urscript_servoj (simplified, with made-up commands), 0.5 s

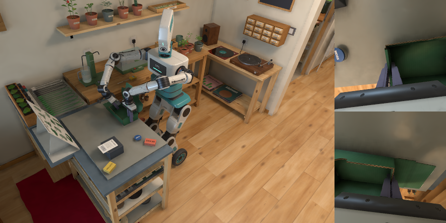R joints 97 14 -125 61 -51 84 37, 470 -139 30, -41 1 -91, -2 -100 0, 2. L joints 107 11 -127 87 -69 62 63, 478 72 40, 0 5 -100, -2 -100 -5, 10. Torso joints 337. Base. Camera 1265 1284 1307, -54 -55 -63, -74 67 5
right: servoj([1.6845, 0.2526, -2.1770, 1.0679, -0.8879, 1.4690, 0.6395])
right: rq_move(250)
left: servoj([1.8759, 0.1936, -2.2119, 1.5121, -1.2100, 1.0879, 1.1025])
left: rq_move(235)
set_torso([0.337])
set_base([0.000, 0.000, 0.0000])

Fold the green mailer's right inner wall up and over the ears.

right: servoj([1.6792, 0.2553, -2.1785, 1.0705, -0.8894, 1.4622, 0.6379])
right: rq_move(210)
left: servoj([1.8733, 0.1713, -2.2175, 1.5002, -1.2127, 1.0987, 1.1126])
left: rq_move(242)
